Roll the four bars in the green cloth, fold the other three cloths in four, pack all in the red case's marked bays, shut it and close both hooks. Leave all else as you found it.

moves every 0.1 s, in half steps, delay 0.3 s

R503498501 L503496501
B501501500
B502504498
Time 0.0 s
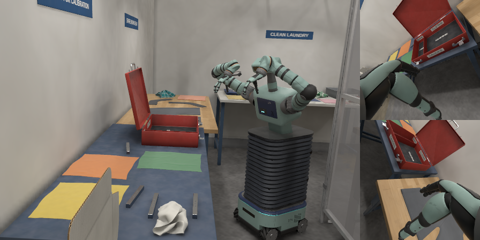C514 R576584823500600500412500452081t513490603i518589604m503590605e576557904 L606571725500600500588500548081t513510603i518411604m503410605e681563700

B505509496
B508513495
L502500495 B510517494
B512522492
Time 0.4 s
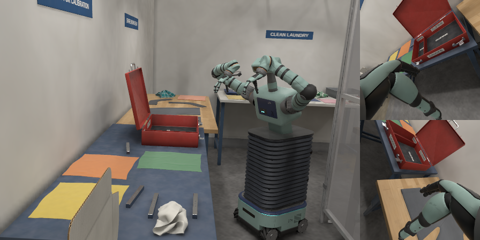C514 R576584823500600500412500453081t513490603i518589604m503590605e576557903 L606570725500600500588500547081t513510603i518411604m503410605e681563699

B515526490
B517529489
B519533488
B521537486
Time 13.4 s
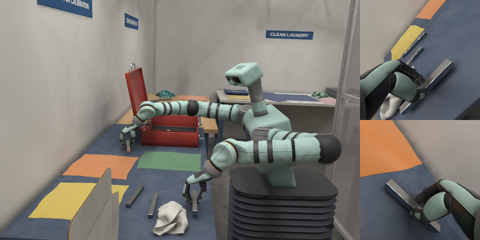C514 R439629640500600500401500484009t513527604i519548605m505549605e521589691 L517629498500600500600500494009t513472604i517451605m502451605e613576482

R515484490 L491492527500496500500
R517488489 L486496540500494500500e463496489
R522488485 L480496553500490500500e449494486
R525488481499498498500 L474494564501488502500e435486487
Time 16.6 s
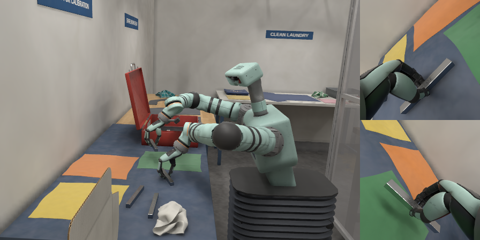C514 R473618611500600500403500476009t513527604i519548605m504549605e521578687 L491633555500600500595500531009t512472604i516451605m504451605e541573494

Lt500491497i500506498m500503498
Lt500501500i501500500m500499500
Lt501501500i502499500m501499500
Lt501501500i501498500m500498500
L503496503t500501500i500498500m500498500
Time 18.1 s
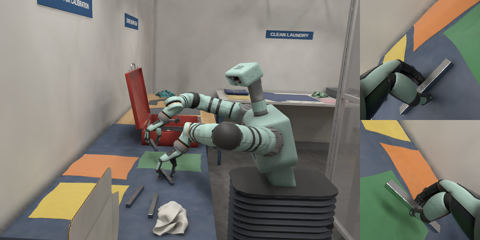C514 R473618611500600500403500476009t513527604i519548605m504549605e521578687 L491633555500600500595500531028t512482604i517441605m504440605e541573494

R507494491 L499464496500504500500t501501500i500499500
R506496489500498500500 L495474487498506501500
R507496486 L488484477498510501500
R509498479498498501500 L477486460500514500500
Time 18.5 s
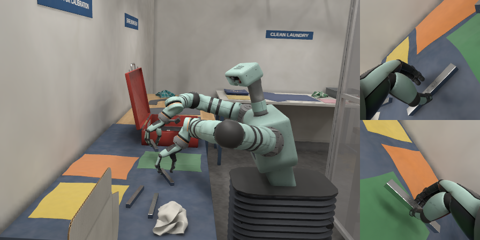C514 R473618609500600500403500475009t513527604i519548605m504549605e521578686 L491627555500600500595500530029t512482604i517440605m503439605e542571494

R510498470 L471488445500518500500m500499500
R510498460500498500500 L464488432501522502500
R513500452i497478488m500489495 L461488425501524502500
R516502442500496500500 L458490422501526502500
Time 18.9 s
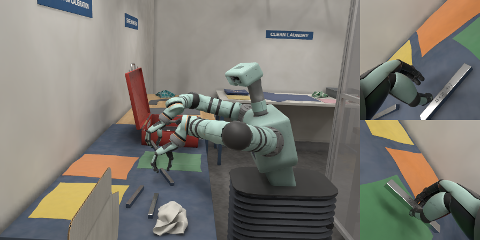C514 R474619605500600500404500474009t513527604i519548605m504549605e520578683 L486624548501600500598500522031t513482604i517439605m503439605e548571490

R513500441e493512445 L459492426501524502500
R509498464e494524464 L477494453498516501500
R504496490e495532487 L495494487
R505496491e496524484 L495494493498504501500i500499500
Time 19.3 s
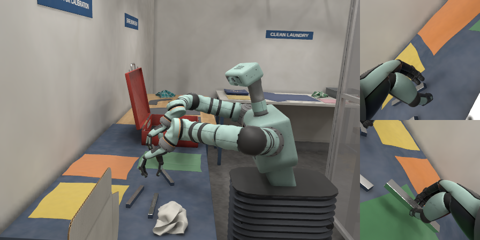C514 R476620593501600500404501472009t513527604i519548605m505549606e519577674 L477623531500600501600500503031t513482604i517439605m503438605e558573484

R510502461e498510458 L482494466500512500500
R514502434501498502500 L471494443501518502500
R518504422 L472496442501516502500
R517504424499498503500 L480496456498514501500
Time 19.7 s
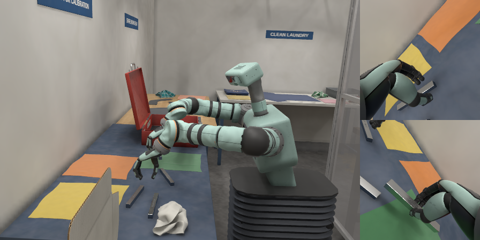C514 R477620588501600500404501472009t513527604i519548605m505549606e518582668 L474622525500600500600500496031t513482604i517439605m503438605e560573483

R516504431498496501500 L486500471498510501500
R516504438 L489506483498508501500
R516506442 L493508488500506500500
R514508449 L496508489500504500500
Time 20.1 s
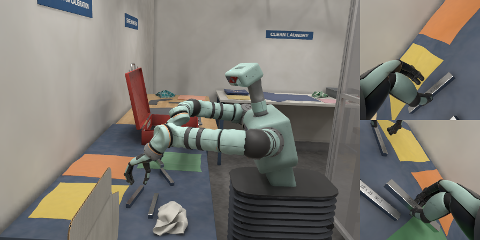C514 R480622571500600501405500470009t513527604i519548605m505549606e519582653 L468623513500600500599500484031t513482604i517438605m503438605e560574483

R510506461
R510506472 L503498501
R510510481
R507512486e508522482
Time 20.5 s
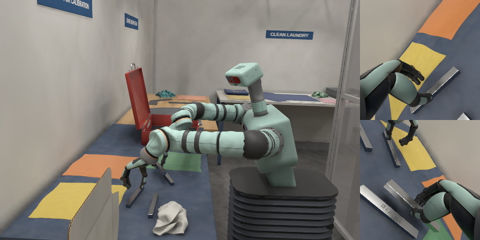C514 R483625558501600501405501469009t513527604i519548605m505549606e522583640 L466625510500600500598500480031t513482604i517438605m503438605e559575483

R505512491
R504508494
R504502499
hold
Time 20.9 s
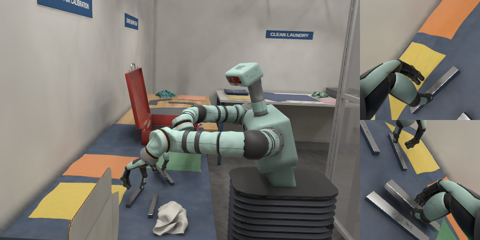C514 R484628554500600500405501469009t513527604i519548605m505549606e525585635 L466625510500600500598500480031t513482604i517438605m503438605e559575483

hold
hold
hold
R503498503500498500500 L503504501i500501500
R501502502 L503514501t500499500i500502500m500501500
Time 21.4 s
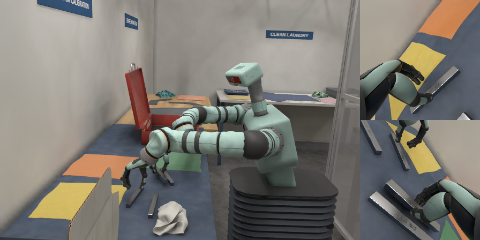C514 R484630553500600500405500469009t513527604i519548605m505549606e525587634 L466625510500600500598500480031t513482604i517438605m503438605e559575483

R501506502500498500500e502500495 L501522504t500495500i500503500m500502500
R503508501e503498497 L503524503t500499500i500501500
R503506501498498501500e501500497 L503522501t500494499i500504499m500503499
R503504501498496501500e500502500 L503518501t500501500i501500500m500501500
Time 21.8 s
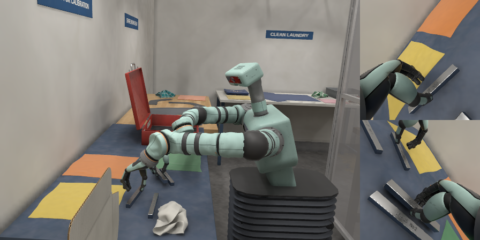C514 R484631553500600500405500468009t513527604i519548605m505549606e525587634 L466628510500600500598500480030t513482604i517439605m503439605e559576483

R501500504e500502500 L503508501i500499500
hold
Lm500499500
L503496503
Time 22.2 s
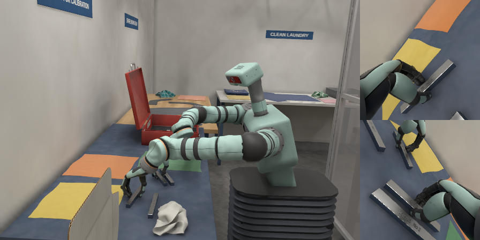C514 R484633553500600500406500466009t513527604i519548605m505549606e525587634 L466633510500600500598500480025t513479604i518442605m503441605e558577483

Rt504527488i498482492m500491496 Lt500498500i500502500m500503500
R503496503t501510497i499494498m500497499 Lt500496500i500504500m500505500
Rt500499500i501500500m500501500 Lm500505500
Rt500499500i502501500m500501500 Lt500496500i500504500m500505500
Rt500499500i501501500m500502500 Lt500497500i500504500m500505500
Rt500498500i500502500m500502500 Lt499497500i500504500m500505500
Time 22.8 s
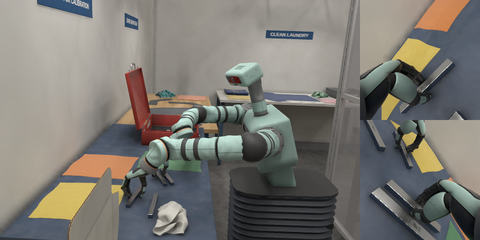C514 R484633553500600500406500466010t513527604i516549605m505550606e525586634 L466633510500600500598500480024t513479604i517442605m503443605e558577483

Rt500496500i501504500m500504500 Lt499497500i500504500m500505500
Rt500496499 Lt500501500i500504500
Rt500496499i500501499 Li500504500m500500499
Li500505500
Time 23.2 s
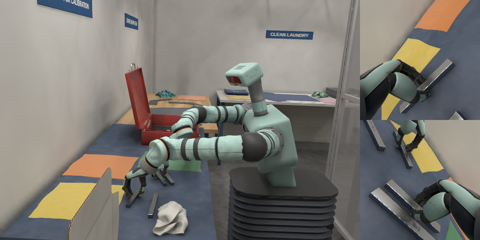C514 R484633553500600500406500466014t513525605i519551605m505552606e525586634 L466633510500600500598500480015t513475604i517447605m504449606e558577483

Rt501497500 Lt500498500i501500500m500502499
Lt501485496i500508497m500507498
Lt503472489i499516492m500511496
Lt504465482i498522488m501513494
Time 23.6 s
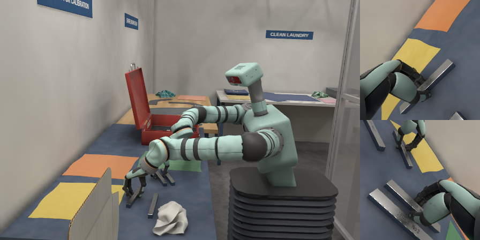C514 R484633553500600500406500466020t513522603i519553604m505555606e525586634 L466633510500600500598500480014t513476604i518451606m503449605e558577483

Lm501513493
Li499522489m501514493
hold
hold
Rt500500501
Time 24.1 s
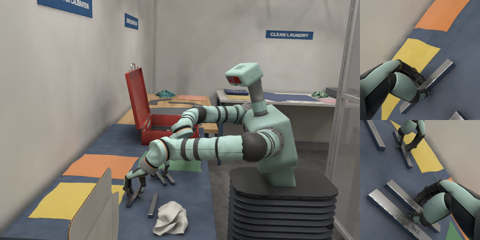C514 R484633553500600500406500466020t513521603i519553604m505555606e525586634 L466633510500600500598500480009t513473604i518452605m504451605e558577483

Rt500501500
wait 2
Rt499501501i500501501
Rm499500499
Ri499502501
hold
Rt500501500
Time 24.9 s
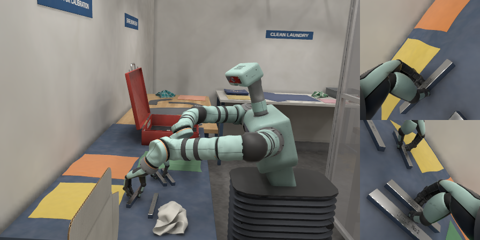C514 R484633553500600500406500466020t514522604i519553605m505555606e525586634 L466633510500600500598500480009t513473604i517452605m504451605e558577483

R503496501 L503494501
R503488501 L503488501
R503478503m500501500 L503482501
R503472503 L504478500501498502500
R503474503t500498500i500502500m500502500 L507480497
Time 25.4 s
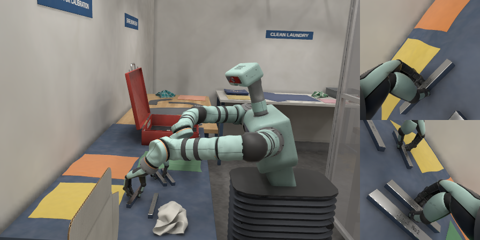C514 R484633553500600500406500466019t513523605i518555605m504555605e525586634 L466633510500600500598500480009t513473604i516452605m504451605e558577483

R503482503 L512486491500496500500
R506488504t500498500i500503500m500502500 L513492484499494498500
R506490504t500497500i500504500m500503500 L520494475500492500500
R509492505t500498500i500502500m500502500 L525494466500490500500
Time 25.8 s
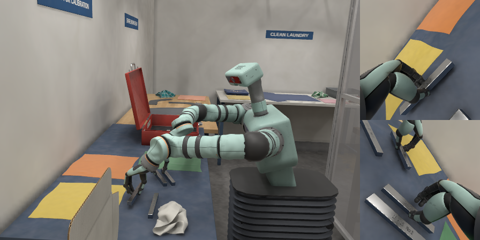C514 R484628553500600500406500466021t513522605i518556605m504556605e525584634 L467630509500600500598500481009t513473604i516452605m504452605e559576482

R511492506t500494500i500505500m500505500 L526494464498490501500
R511492506t500498500i500501500m500502500 L526496464498492501500
R509494505t500493500i500506500m500507500 L522498470500492500500
R508496503t500498500i500502500m500502500 L517498478500492500500
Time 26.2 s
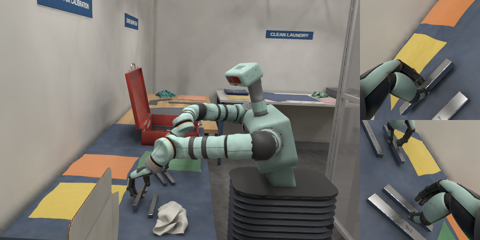C514 R485627553500600500406500466027t513520605i518559606m504559605e525582635 L471630503500600500599500488009t513473604i516452605m504452605e564575481

R508498503t500493500i500507500m500506500 L511500489
R509498505t500499500i500501500m500501500 L507504495499498498500
R507500506t500494500i500506500m500506500 L506506498
R506500504t500498500i500501500m500502500 L504506500500498500500
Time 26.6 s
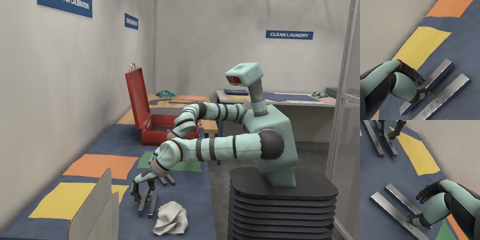C514 R486627554500600500406500466037t513515605i518564606m504564605e524582636 L475631496500600500600500494009t513473604i516452605m504452605e569574480

R505500502t500493500i500507500m500507500 L503502501
R505498502t500494500i500506500m500506500
L503494503
hold
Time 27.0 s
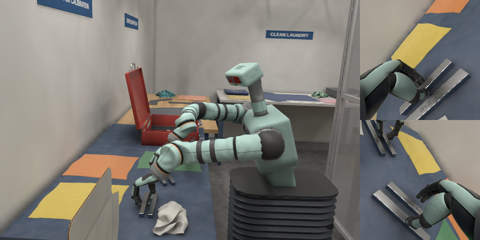C514 R487627554500600500406500466046t513510605i518568606m504569605e524582636 L475633496500600500600500495009t513473604i516452605m504452605e570574480

Li500522489m500515492
R503498503t500499500
Lt503469485i500519491
R503502503 Lt502473488i499515493m496513493
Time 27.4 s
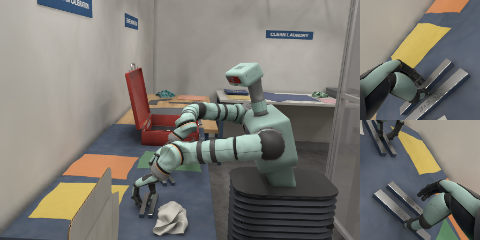C514 R487627554500600500406500466057t512505605i518574606m504574605e524582636 L475633496500600500600500495009t513473604i516452605m504452605e570574480

R503508503t500499500i500501500m500501500 L503496503t501480493i499511496m496510495
R503514503e501502493 Lt501493498i500504499m500503499
R506516504 Lt501500500i502501500m505500500
R506516504 Lt500501500i501500500m504499500
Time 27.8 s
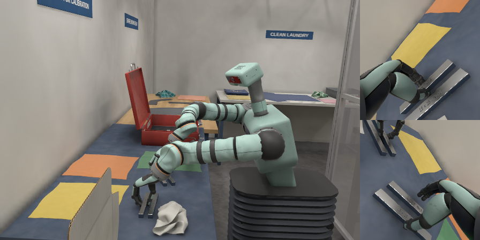C514 R488628554500600500406500466058t512504605i518574606m504575605e524582637 L475633496500600500600500495009t513473604i517452605m506452605e570574480

R503512503 L501496502t500501500i501499500m502498500
R501504504 Lt500502499i500498499m501498499
Li500496499m501497499
Lt500502500i500497500m501498500
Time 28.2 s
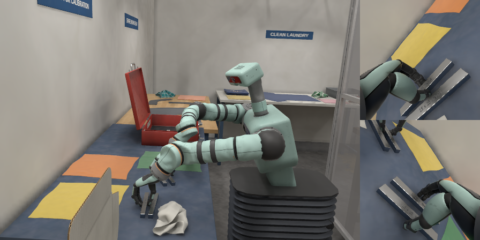C514 R488633554500600500406500466059t512503605i518575606m504575605e524583637 L475633496500600500600500495013t513476605i518451606m508450606e570574480

Lt500502500
hold
Rt500501500i500499500m500499500 L503494501
R503498501t501506500i499497500m500498500 L503486501t499502500
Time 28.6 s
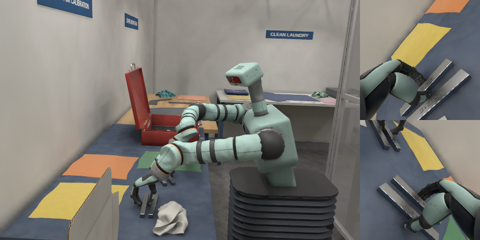C514 R488633554500600500406500466059t512503605i518575606m504575605e524583637 L475633496500600500600500495017t513477604i518448605m508447605e570574480

Rt500501500i500499500 L503476503m500499500
Rt500503500i500498500m500498500 L503474503t499500500i499499500m499499500
Rt501514499i500491500m500494500 L503476501i499497500m498498500
Rt500503500i500496500m500495500 L503482501m497498500
Rt500498500i500496500m500495500 L503488503t500502501i500495500m498496500
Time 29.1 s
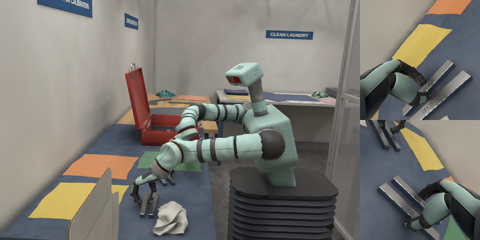C514 R488633554500600500406500466054t513507605i518573606m504574605e524583637 L475631496500600500600500495019t513479604i518448605m508447605e570574480

Rt500501500m500499500 L505490502i500495500m498496500
Rt500512498i500492499m500497499 L510490503m498496500
Rt501525495i499485497m500493498 L512492502t500504500i500495500m498495500
Rt502525493i499484496m500492498 L512492502t500502500i500498500m499498500
